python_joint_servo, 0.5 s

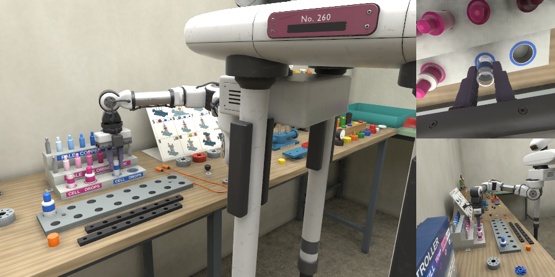R joints 42 100 -87 106 -80 90 -109, 716 95 914, 0 -1 -100, -12 -99 1, 21. Torso joints 587. Base. Camera -190 576 1292, 67 -69 -28, -72 -69 0
arm.servo_j([0.735, 1.748, -1.525, 1.844, -1.388, 1.576, -1.907])
arm.gripper.move(0.021)
torso.move(0.587)
base.move(0.000, 0.000, 0.000)

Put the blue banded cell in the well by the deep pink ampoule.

arm.servo_j([0.735, 1.739, -1.537, 1.849, -1.400, 1.565, -1.905])
arm.gripper.move(0.034)
